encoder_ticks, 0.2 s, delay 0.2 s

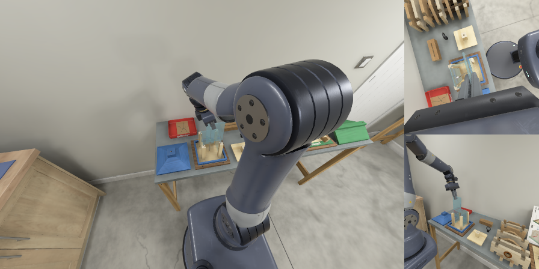R joints -12 15 93 -20 77 -72, 426 -2 305, -1 -35 -94, -100 2 0, 3. Torso joints 595. Base. Head -12 50. Camera 16 138 756, 63 -13 -77, -21 -98 0
1917,2219,3111,1817,2925,1230,3,595,0,0,2048,1912,2617

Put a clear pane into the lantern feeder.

1911,2241,3139,1816,2879,1253,0,595,0,0,2048,1911,2616
